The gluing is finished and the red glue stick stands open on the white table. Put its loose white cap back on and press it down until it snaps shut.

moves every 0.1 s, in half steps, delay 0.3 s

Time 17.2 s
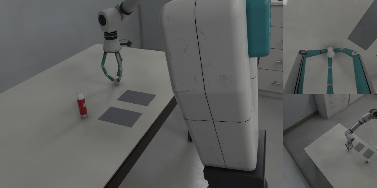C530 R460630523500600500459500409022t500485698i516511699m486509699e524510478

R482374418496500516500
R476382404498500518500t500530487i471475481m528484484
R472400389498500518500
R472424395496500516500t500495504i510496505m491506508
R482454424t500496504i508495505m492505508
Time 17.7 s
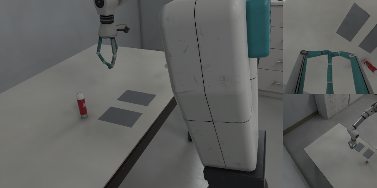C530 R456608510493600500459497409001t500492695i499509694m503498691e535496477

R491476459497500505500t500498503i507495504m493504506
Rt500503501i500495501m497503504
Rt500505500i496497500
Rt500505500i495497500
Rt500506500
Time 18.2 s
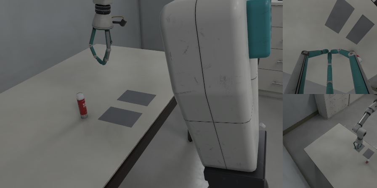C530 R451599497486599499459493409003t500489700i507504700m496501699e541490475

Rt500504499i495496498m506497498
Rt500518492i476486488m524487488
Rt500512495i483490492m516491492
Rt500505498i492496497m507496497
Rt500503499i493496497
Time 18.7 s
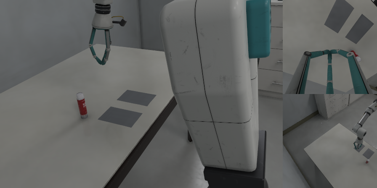C530 R451599497485599498459492409000t500494700i505503700m496502700e541490475

Rm507496497
Ri493495497
hold
Ri493496497
hold
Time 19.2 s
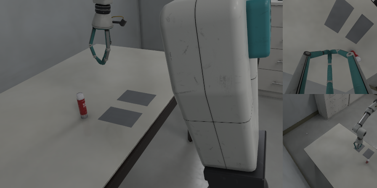C530 R451599497485599498459492409000t500494699i505503700m495502700e541490475

Rm507496497
Ri494496497
hold
hold
Rm506497497
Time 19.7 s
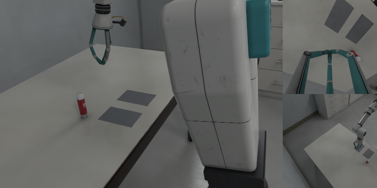C530 R451599497485599498459492409000t500494700i505502700m495502700e541490475

hold
Rt500504498
hold
hold
hold
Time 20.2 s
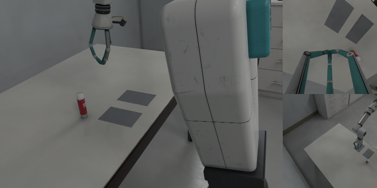C530 R451599497485599498459492409000t500494699i505502700m495502700e541490475

hold
hold
hold
hold
hold
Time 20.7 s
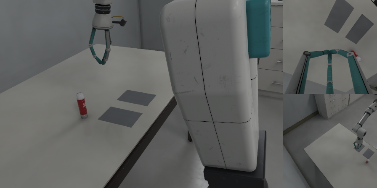C530 R451599497485599498459492409000t500493699i505502700m495502700e541490475

hold
hold
hold
hold
Ri495496497
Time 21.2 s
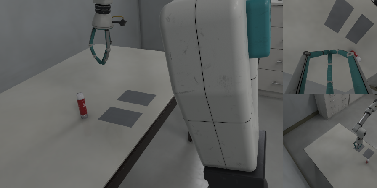C530 R451599497485599498459492409000t500493699i505502700m495502700e541490475

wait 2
R510490500500502498500t500501499i497497498m503498498
R520480502501506496500t500490501i508504500m491505500
R538462506501512494500t500476500i522512500m478513500
R555444510500518492500t500472500i526515500m473516500
R572428516500524490500
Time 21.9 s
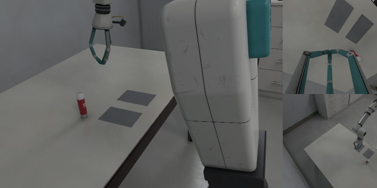C530 R452599497486599498458492409000t500493699i506502699m495502700e542489475

R584418519499528485500t500493500m491505500
R586416519499528485500i502502500m498501500
R582418518499526485500
R572428516499524487500m501500500
R561440512501520488500i499500500
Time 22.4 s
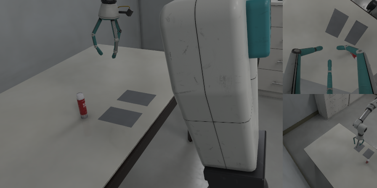C530 R464588500491600500446495416060t500464699i532517699m468518700e551484472

R545454508500514490500
R532468505500510492500m501500500
R520480502
hold
hold
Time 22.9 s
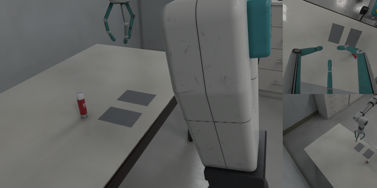C530 R476576503499600500435499424059t500464699i531518699m469518700e558479469

hold
hold
R515498495t500497500i502502500m497502500
R534500495502502500500t500493500i506504500m494503500
R567504493502504500500e567526501
R596508493500506500500e595534495
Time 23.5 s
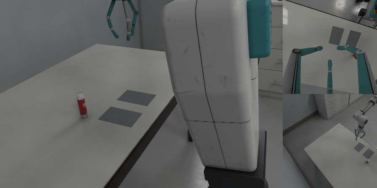C530 R478574504500600500434500425059t500464699i531518699m469518700e558479468

R623514491500508500500m499501500e614536487
R638516490500508500500e619524471
R644518487500508500500e614508458
R647518486498508500500
R649518486498508498500
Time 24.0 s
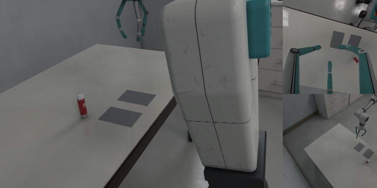C530 R493576503500600500431500427072t500457699i537521699m464521700e576483466

R651518487498510498500
R651520487500510498500
R651524487500510498500
R648530488500510500500
R646538490500510500500
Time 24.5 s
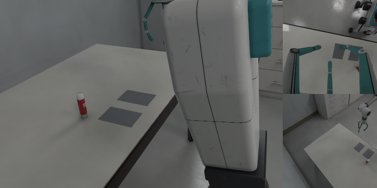C530 R521580501499600500427500431072t500457699i537521699m464521700e596479453

R642548489500510500500e559510446
R638558490500508498500e556518453
R632570489500508498500
R625580489500508498500
R617592489500510500500
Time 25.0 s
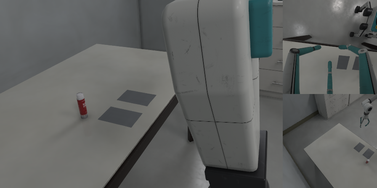C530 R549587500499600501423500436072t500457699i537521699m464521700e609478439

R609600490500510500500
R598610491500510500500
R588618491500508498500e520556519
R576626490500508498500e516564528
R567630493500508498500
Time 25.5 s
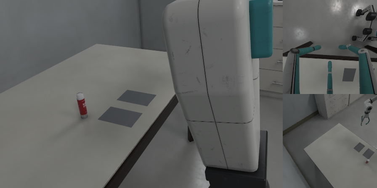C530 R572604498499600500419499441072t500457699i537521699m464521700e616483435

R557632492500508498500
R548628494502508498500
R538616494502508500500e497570542
R530598494502508500500e496566536
R522574495e498554526
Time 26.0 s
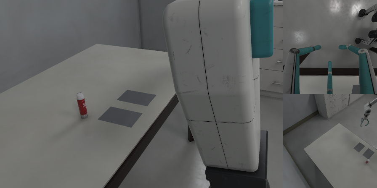C530 R586629497500600500416499446072t500457699i537521699m464521700e617494441

R515552497e495542523
R509528496e496528516
Re498518510
hold
hold
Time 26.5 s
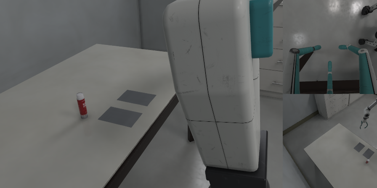C530 R591646497499600500414499449072t500457699i537521699m464521700e617503445

R498498498
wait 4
R498498498
hold
hold
R498506508503500505500
R498516518506500512500
R498532534511498523500
